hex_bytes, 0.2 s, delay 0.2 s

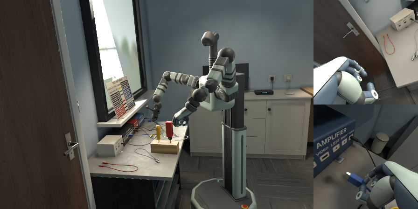R -105 689 2025, -48 87 -11, 23 25 94, 0, tips 14 30 90, 16 44 92, 6 37 55, -8 35 49. L 91 433 1155, -2 98 17, 99 0 13, 10, tips 15 -24 90, 14 -55 91, 5 -37 62, -8 -34 56. Base. Camera 739, -2 25 97, 100 8 0

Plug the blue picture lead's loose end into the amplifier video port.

8507F881AAF37C49A3FE680180F7F38097E37F28008008008008008008047FC801800800800E29800800800800800800800800800800800800800800800
